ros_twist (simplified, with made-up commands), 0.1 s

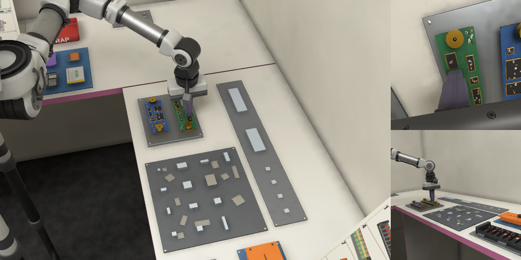R 682 111 30, 1 0 -100, -100 8 -1, 0. Base. Camera 389 -861 1018, 21 65 -73, 95 -31 0

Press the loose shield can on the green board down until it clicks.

twist: {linear: {x: 0.009, y: -0.003, z: 0.080}, angular: {x: 0.00, y: 0.00, z: 0.00}}
gripper: {position: 0.000}
cmd_vel: {linear: {x: 0.000, y: 0.000}, angular: {z: 0.00}}
